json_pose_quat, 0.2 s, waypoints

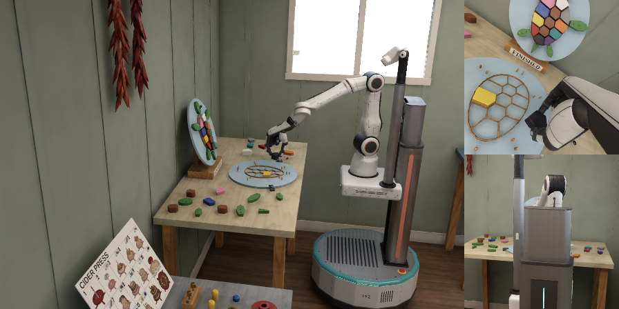R 559 132 96, 0 -1 -100, 99 -17 1, 19, tips 21 39 176, 22 95 178, 9 64 89, -14 61 79, -31 60 72. Base. Camera 314 2678 1032, 18 -92 -35, -98 -19 1
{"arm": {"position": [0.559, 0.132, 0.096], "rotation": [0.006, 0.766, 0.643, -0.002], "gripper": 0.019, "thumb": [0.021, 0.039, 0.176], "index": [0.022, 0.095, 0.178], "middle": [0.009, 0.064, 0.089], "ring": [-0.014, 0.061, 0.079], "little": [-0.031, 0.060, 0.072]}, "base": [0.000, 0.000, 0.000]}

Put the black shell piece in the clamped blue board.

{"arm": {"position": [0.540, 0.185, 0.093], "rotation": [-0.001, 0.737, 0.676, 0.002], "gripper": 0.003, "thumb": [0.023, 0.054, 0.173], "index": [0.024, 0.079, 0.174]}}
